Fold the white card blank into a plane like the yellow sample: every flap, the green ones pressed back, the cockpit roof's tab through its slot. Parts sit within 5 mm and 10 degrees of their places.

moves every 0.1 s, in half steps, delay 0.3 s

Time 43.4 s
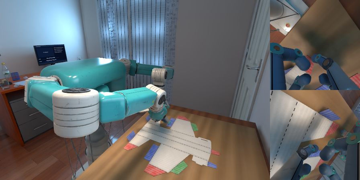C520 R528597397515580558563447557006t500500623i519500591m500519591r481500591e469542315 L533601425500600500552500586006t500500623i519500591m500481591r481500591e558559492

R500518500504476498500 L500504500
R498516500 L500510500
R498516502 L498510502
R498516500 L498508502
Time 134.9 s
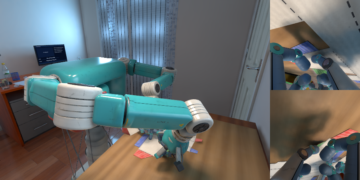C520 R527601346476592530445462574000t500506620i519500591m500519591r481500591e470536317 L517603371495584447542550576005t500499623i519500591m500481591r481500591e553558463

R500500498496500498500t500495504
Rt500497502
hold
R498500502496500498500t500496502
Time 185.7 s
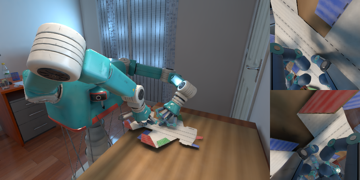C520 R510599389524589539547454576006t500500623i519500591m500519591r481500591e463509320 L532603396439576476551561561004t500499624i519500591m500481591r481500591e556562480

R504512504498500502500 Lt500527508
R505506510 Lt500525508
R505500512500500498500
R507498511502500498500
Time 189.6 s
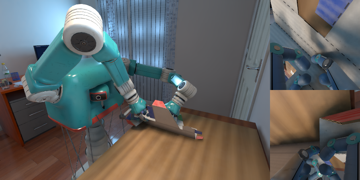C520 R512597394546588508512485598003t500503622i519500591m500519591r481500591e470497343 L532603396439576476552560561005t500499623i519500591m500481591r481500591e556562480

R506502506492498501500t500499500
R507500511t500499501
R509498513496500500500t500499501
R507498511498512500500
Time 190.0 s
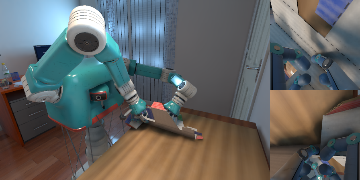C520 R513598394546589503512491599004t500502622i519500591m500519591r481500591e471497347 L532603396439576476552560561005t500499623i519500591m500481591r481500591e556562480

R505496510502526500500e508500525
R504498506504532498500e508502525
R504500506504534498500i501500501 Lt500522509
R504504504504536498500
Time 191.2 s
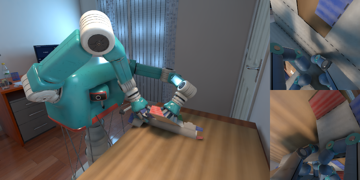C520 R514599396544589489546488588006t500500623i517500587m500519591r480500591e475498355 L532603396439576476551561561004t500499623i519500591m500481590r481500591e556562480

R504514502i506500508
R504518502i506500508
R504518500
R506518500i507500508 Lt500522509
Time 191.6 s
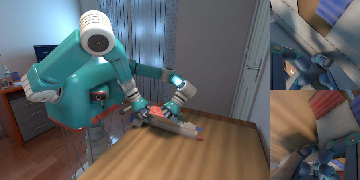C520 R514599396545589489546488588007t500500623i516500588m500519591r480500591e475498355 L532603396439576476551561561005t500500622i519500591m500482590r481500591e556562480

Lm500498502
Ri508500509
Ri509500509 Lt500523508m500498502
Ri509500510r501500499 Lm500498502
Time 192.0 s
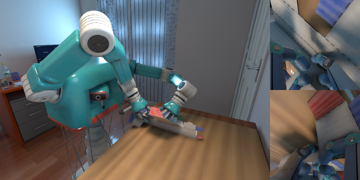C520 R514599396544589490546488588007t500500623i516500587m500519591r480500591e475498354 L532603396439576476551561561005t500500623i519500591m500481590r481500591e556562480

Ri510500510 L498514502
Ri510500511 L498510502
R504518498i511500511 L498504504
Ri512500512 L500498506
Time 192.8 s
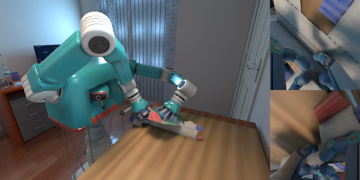C520 R514600395544589489546488588007t500500623i519500592m500519591r481500590e475499354 L532601396439576477552560561015t500508627i519500591m500479592r481500591e556561480

R504512506i509500508 L538464501486518477500t500499500
L542462497483518479500t500488496
R505514508 L544464495483518479500t500484494
R507514511i508500507 L545466491483518479500t500486494
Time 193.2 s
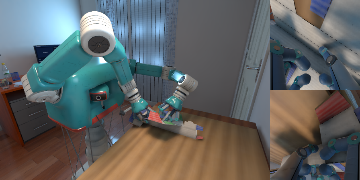C520 R514600395544589489546488588007t500500623i519500593m500519591r481500591e475499354 L538596396447582476566557549026t500519631i519500591m500480591r481500591e557557480

R509514513 L541470487483520479500t500491496
R509514515i508500506 L531480484483520479500
R511512517i507500506 L521492485485516481500
R513510519 L511504491491508489500
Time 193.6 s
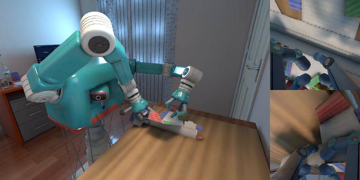C520 R514600396544589490545488588007t500500623i519500593m500519591r480500591e476499355 L547589394457586472580550532008t500502624i519500591m500480591r481500591e558552479

R515508521 L502512498
R514508523i506500506 L498520500500500500500
R512506523i506500505 L496520496
R513506521i505500505 L493514489e499502490
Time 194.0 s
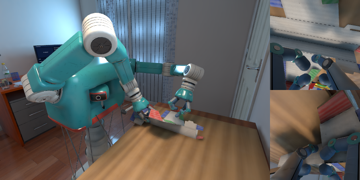C520 R516600399544589489545488588007t500500623i520500593m500519591r480500591e476500357 L550589392463588470587545522006t500500623i519500591m500480591r481500591e557552478

R511506517 L489510485
R505506512i504500504 L487510483
R503506508e505502518 L489512485
L491516487
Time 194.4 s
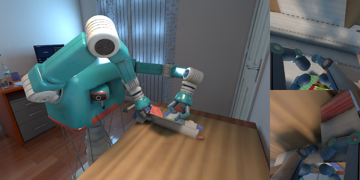C520 R518600402544589489546488588007t500500623i520500593m500519591r480500591e477501359 L548593389463588470587545522006t500500623i519500591m500480591r481500591e557553476

Ri504500503 L491518489t500503501
L489520489t500505503
Ri503500503 L489520489
Ri503500503 L488516493t500509505
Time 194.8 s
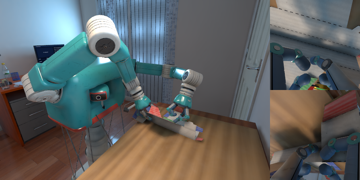C520 R518600403544589489546489588007t500500623i520500593m500519591r480500591e477500361 L548594387463588469587544523001t500495620i519500591m500480591r481500591e557554474

Ri503500503 Lt500510506
Lt500511507
Ri503500503 Lt500514509
L490512497t500515510
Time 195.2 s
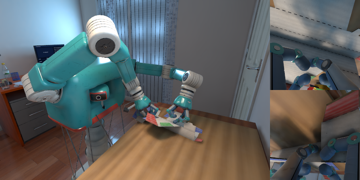C520 R518600403544589489546489588007t500500623i519500592m500519591r480500591e477500361 L547595386463588469587545523000t500493617i519500591m500480591r481500591e556555473

Ri502500503 L492506499t500516510
L492502499t500517510
L494496500
Ri502500503 L496490502t500517508
L502488506t500515507
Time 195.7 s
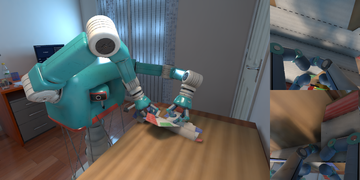C520 R518600403544589489546488588007t500500623i519500591m500519591r480500591e477500361 L547594386463587469587545522002t500496620i519500591m500480591r481500591e556554473

L505488512t500513506
L508484523t500496499
L508488533502498502500t500490495
L503502542509490509500t500490495
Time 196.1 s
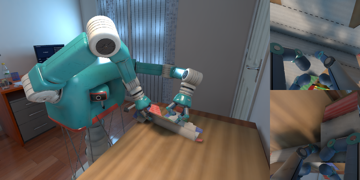C520 R518600403545589489546488588007t500500623i519500591m500519591r480500591e478500361 L547592387463588470587545522018t500512629i519500591m500480591r481500591e557553474

Ri503500502 L498514552517484515500t500494497
Rr501500500 L494522564519482519500
L493526574519480521500e502512560
L493526578519480519500e500510564
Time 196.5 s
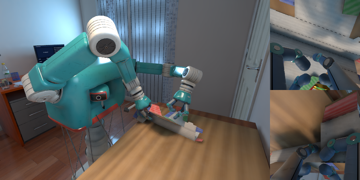C520 R519600403545589489546488588007t500500623i519500591m500519591r480500591e478500361 L548592396459587473582548531008t500502624i519500591m500480591r481500591e558554481

L493524572519482519500e498508558
L494522562519482519500
L497520550517484517500
Ri502500503 L498520528511490511500
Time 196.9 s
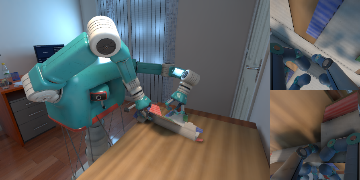C520 R519600403545589488546488588007t500500623i519500591m500519591r481500591e478501361 L546598412450584478569554549007t500500624i519500591m500480591r481500591e558556494

L497520508
L498520500
L500518500
Rr499500500 L498514498
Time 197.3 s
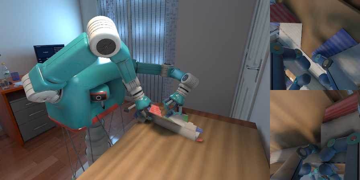C520 R519600403545589488546488588007t500500623i519500591m500519591r481500591e478501361 L546603419445581480559555559006t500500623i519500591m500480591r481500591e557558499

Lt500505503
L498506498
Lt500507504
Ri503500503 Lt500508505
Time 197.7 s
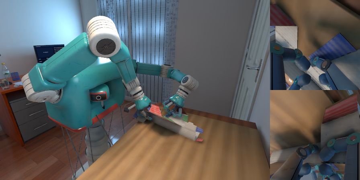C520 R519600403545589488546488588007t500500623i519500591m500519591r481500591e478501361 L546605419445581480559555559000t500493619i519500591m500480591r481500591e557559499

Lt500509505
Lt500510506
Re509518487 Lt500511506
Re514530473 Lt500512507
R500504500500502500500e514532473 Lt500513507
R502504500500510500500e513526493 L498506500t500514508
R504504500498520500500r501500500 Lt500515508
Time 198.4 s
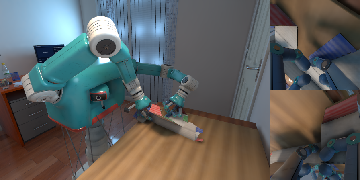C520 R519600403545589488546488588007t500500623i519500591m500519591r480500591e479503358 L546605419445581480559555559000t500494619i519500591m500480591r481500591e557559499

R506504502498526498500 Lt500516508
R508506503500528498500 Lt500517508
R510508505500520498500 Lt500518508
R510510505 Lt500519509
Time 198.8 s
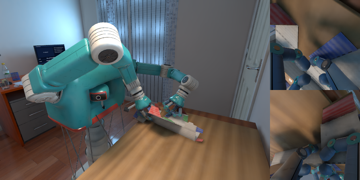C520 R518600402543589484554489584007t500500623i519500591m500519591r480500591e480506358 L546604418445581480559555559002t500495620i519500591m500480591r481500591e557559499

R512512507
R514512507e512524505 Lt500519509
R515510509i504500505e514528501 Lt500520509
R516510507i505500507e514528505
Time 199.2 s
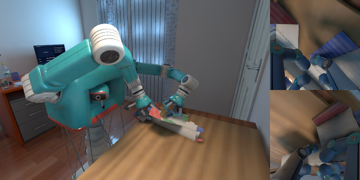C520 R519600403541589481561488578007t500500623i518500589m500519591r481500591e481507359 L546604418445581480560555559003t500497621i519500591m500480591r481500591e557559499

R514510507i505500508r499500500 Lt500521509
R512512505
R512512505i505500508e509518511
R512512503e510522505
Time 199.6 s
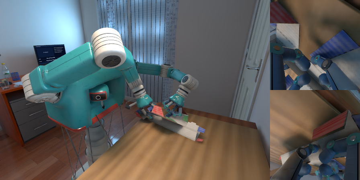C520 R520599405541589481562488578007t500500623i518500588m500519591r481500591e482510358 L546604418445581480560555558004t500497622i519500591m500480591r481500591e557559498

R510512503i505500508e510522503
R508512501e510522503 Lt500522508
R506512498i505500507e508518505
Ri505500506e506512506 Lt500523508
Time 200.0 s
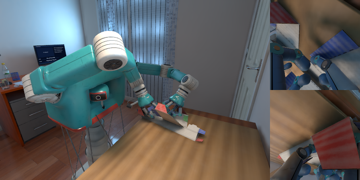C520 R522599406541589481562488577007t500500623i518500590m500519591r480500591e483513357 L546604418445581480559555558003t500497622i519500591m500480591r481500591e557559498

Lt500524509
Rr501500500 Lt500524510
hold
Ri505500504
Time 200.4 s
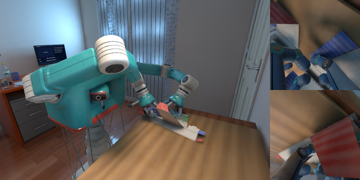C520 R523599407541589481563487577007t500500623i518500592m500519591r480500591e484514357 L545604418445581480559555558004t500498621i519500591m500480591r481500591e557559498

Lt500524510
Lt500525510
Ri505500504 Lt500526510
L502510504
Ri505500504 L502506504
Ri505500504 L504500504504500498500t500527509
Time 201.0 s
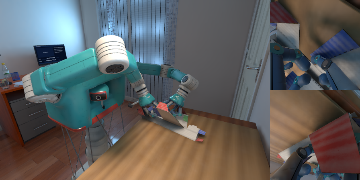C520 R523599407542589481563487577007t500500623i519500592m500519591r481500591e484514357 L545603418445581479559556558004t500498623i519500591m500480591r481500591e557559498

L504494504504500494500
Ri505500504 L504488500507504484500t500525507
L504484494508508474500t500523506
L509484481506514468500t500518504
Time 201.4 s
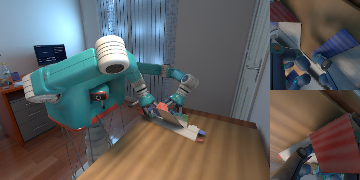C520 R523599407542589481563487577007t500500623i519500591m500519591r481500591e484514357 L546602418446582480560554559010t500504626i519500591m500480591r481500591e557558498

Rr499500501 L514482467502518466500t500514503
Ri504500504 L517482457498520470500
L519482451492522477500t500493498
L522484447487526483500t500482495
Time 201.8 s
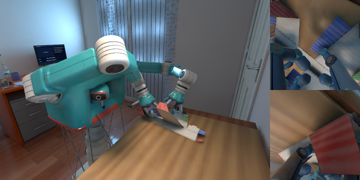C520 R523599407542589481563487577007t500500623i519500591m500519591r481500591e484514357 L548598415462592488575538554029t500523631i519500591m500480591r481500591e558552492

L522484447483528489500t500481494
L519482449480528495500t500487495
L515484455480526501500t500490496
Rr500500499 L510486467481524507500
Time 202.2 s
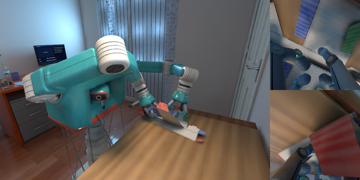C520 R523599407542589481563487577007t500500623i519500591m500519591r480500591e484514357 L553595404472595486588531536017t500510628i519500591m500480591r481500591e558550482

L505490478485520513500e497506484
L503494484487518515500
L501494484489518513500
L491498481493512508500
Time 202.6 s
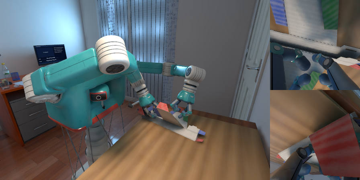C520 R523599407542589481563487577007t500500623i519500591m500519591r480500591e484514357 L555592396465591479591539516007t500501624i519500591m500480591r481500591e557551477

Rr501500500 L481502479
Ri503500504 L479504479
L479506481
L483508483
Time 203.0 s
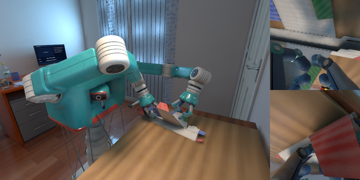C520 R523599407541589481563487577007t500500623i519500591m500519591r480500591e484514357 L553592392457588478589545505007t500500623i519500591m500480591r481500591e556553472

L485510485
L489512489
L493514491
Rr499500500 L494512494
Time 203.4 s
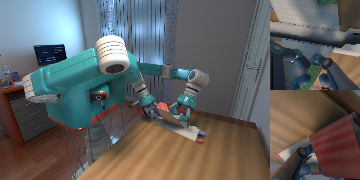C520 R523599407541589481563488577007t500500623i519500591m500519591r481500591e484514357 L550594388458588478589545506007t500500624i519500591m500480591r481500591e556554469

L494510494
L494504496
hold
hold
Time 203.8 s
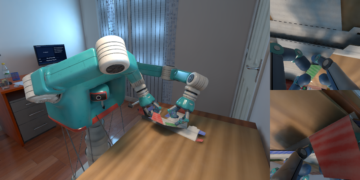C520 R523599407542589481563487577007t500500623i519500591m500519591r481500591e484514357 L549597387458588478589545506006t500500623i519500591m500480591r481500591e555556468

L498500500
R498510496
R502508500 L496498496
R506506502i504500504 L495496490
R500504498 L491494485
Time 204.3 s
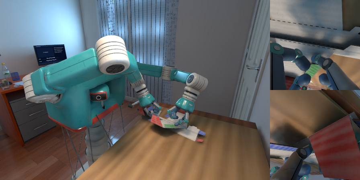C520 R523599407542589481563488577007t500500623i518500591m500519591r480500591e484514357 L548597386458588478589544506006t500499623i519500591m500480591r481500591e555556468

R493500489 L489496487t500502501
R487498487 L487500489
R489498487498502500500i503500502 L489502489
R493498489505510508500 L492504493t500503501
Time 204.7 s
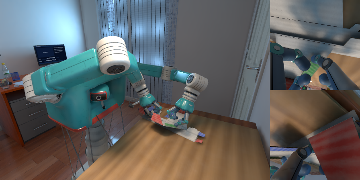C520 R524599407542589480563488577007t500500623i519500592m500519591r480500591e484514357 L547597384458588478589545506005t500499623i519500591m500480591r481500591e554556466

R497498492515520515500
R500492494519526515500 Lt500504502
R502484494517526513500i500500501
R505480492519526509500i498500498
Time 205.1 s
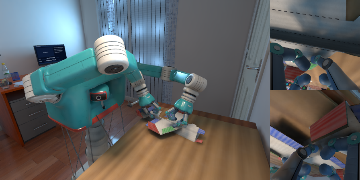C520 R522599405535592482569488571007t500500623i521500593m500519591r480500591e483515353 L546597382458588478589545505004t500498621i519500591m500480591r481500591e554556464

R507482486524526506500 Lt500505503
R510486477526524502500
R510490469528520496500 Lt500506504
R509496459531512492500i499500499
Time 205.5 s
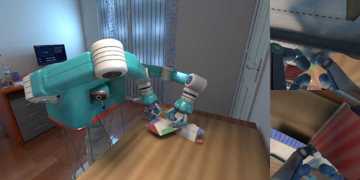C520 R523595403525596491582484554007t500500623i521500592m500519591r480500591e482517346 L545597382458588478589545505004t500498621i519500591m500480591r481500591e554556464

R507502452529502490500e462516417 Lt500507504
R505510452523488488500 Lt500508504
R507516458515476487500 Lt500509505
R506518472509472489500
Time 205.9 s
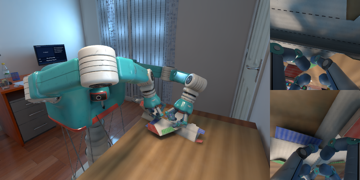C520 R525595395529595510586470541007t500500623i520500591m500519591r480500591e476520330 L545597382457588478589545505004t500497622i519500591m500480591r481500591e554556464

R503518484507474490500 Lt500509505
R503518492502484494500t500499501
R502518498500494500500 Lt500509505
R502514500t500493505 L504504504t500510505
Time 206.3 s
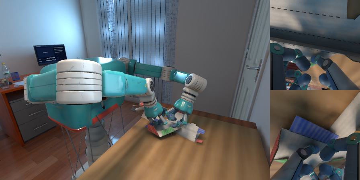C520 R526598389534591524574459553003t500504620i519500591m500519591r480500591e470526319 L545597382457588477589545505005t500498623i519500591m500480591r481500591e554556464

hold
Rt500490507 Lt500510504
Rt500489508
Rt500488508 L504504504t500510504
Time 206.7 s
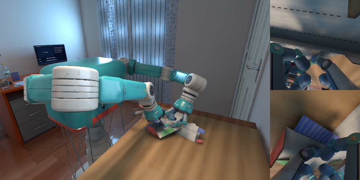C520 R526599389534591526572458555000t500508618i519500591m500519591r480500591e470527318 L545597382457588477589545505005t500499623i519500591m500480591r481500591e554556464

R504510502t500486509 L504498502500502500500t500510505
R504514502t500484509 L502492502500506500500
Rt500482510 L500484500t500509504
Rt500482509 L502478502502500498500
Rt500480510 L507472517506490494500e507474517
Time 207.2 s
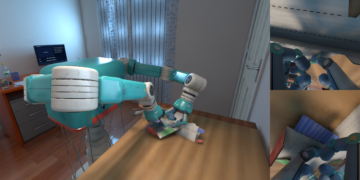C520 R526599389534591526572458555000t500508618i519500591m500519591r480500591e469527318 L545596382457588478589545504008t500501624i519500591m500480591r481500591e554555464

Rt500480510 L514468535511480489500t500494497e514464535
L522476554513474487500t500492496
Rt500480510 L527486568513472487500t500493497
Rt500479510 L531492580515472487500t500496498
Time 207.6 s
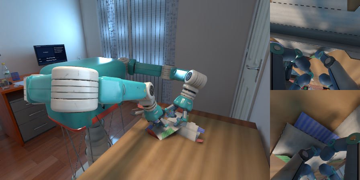C520 R526599389534590526572457555000t500506620i519500591m500519591r480500591e469527318 L546591384461590479590542509015t500509627i519500591m500480591r481500591e555550467

Rt500478510 L532494588515474487500
Rt500477510 L522496594515474487500
Rt500476511 L506498593515474487500e502476582
Rt500475511 L469502570515474487500e498472554
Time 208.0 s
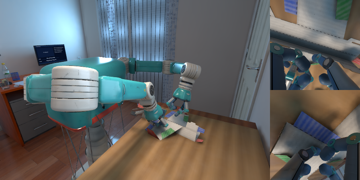C520 R526599389534590526572457555001t500505620i519500591m500519591r480500591e469527318 L551589400474595482590531531007t500501623i519500591m500480591r481500591e558546482

Rt500474511 L435506540515474487500
Rt500473511 L429522515513476487500
Rt500473511 L439544506515474487500
Rt500472511 L464552500515474487500
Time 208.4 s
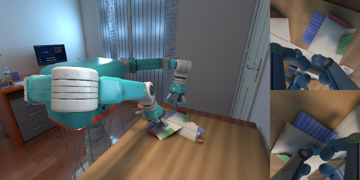C520 R527599389534590526572457555003t500504621i519500591m500519591r480500591e469527318 L549589417487598488584517551006t500500623i519500591m500480591r481500591e558541494

L484550497513476487500
L494538498509484493500
L500522500
Rt500471510 L502514500
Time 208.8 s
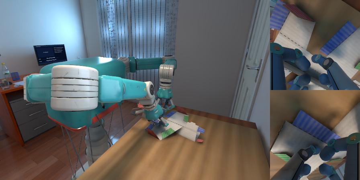C520 R527599389534590526572457554003t500503621i519500591m500519591r480500591e469527318 L538598418498600497574503567006t500500623i519500591m500480591r481500591e558544488

L502508500
Rt500470511 L500506498
L500506498t500501501
hold
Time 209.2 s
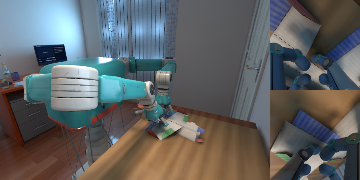C520 R527598389534590526572457554004t500502621i519500591m500519591r480500591e469527318 L538603418501600500571500571006t500499622i519500591m500480591r481500591e558545487

hold
L492504495500498500500t500502502
L487502491500496500500
L481504485500498502500
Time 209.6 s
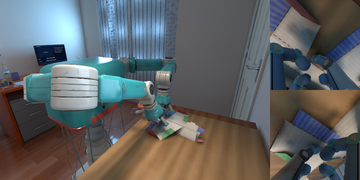C520 R527598389535590526572457554003t500503622i519500591m500519591r480500591e469527318 L538603418501600500571500571005t500499622i519500591m500480591r481500591e558545487

Rt500469510 L479508483498500506500
L483510487489500515500
L490512495478500525500t500493497
L500510502472502528500t500492496
